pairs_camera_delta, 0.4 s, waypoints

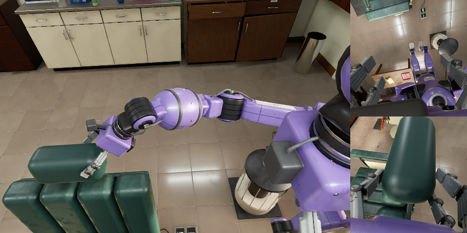R -265 132 675, -70 57 43, -4 -64 77, 102. L 164 133 319, 3 68 74, -5 -73 68, 128. Camera 1746, -3 -68 -74

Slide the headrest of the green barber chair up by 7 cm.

R: position x=-2 y=-52 z=-42 rotation rx=-0.1 ry=-1.3 rz=+0.5 grip=-10 | L: position x=+3 y=-1 z=+0 rotation rx=+0.0 ry=-0.1 rz=+0.1
